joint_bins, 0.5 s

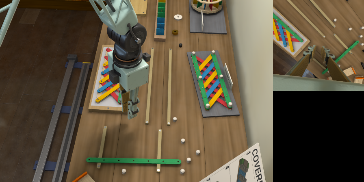R joints -47 34 123 1 22 9, 456 457 94, 0 1 -100, 59 -80 -1, 28. Torso joints 154. Camera 554 -378 1079, -6 68 -73, 100 8 0

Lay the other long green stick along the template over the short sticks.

155 120 150 128 113 173 40 128
